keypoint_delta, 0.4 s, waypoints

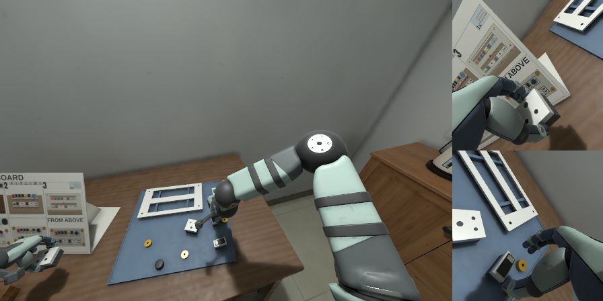R -46 553 341, 0 100 0, -36 1 93, 56, tips 12 5 105, 20 73 106, 6 73 105, -8 34 55. L -525 513 173, 0 100 1, 27 1 -96, 38, tips 13 -13 105, 20 -64 105, 5 -64 106, -9 -36 47. Base. Camera 1413, 0 59 81, 100 0 0

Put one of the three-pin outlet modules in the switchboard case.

R495546500503499499502500499t500500500i501500500m500500501r500500500 L500500500495500515503500486t501485498i500507499m500507499r500500500 B500500500
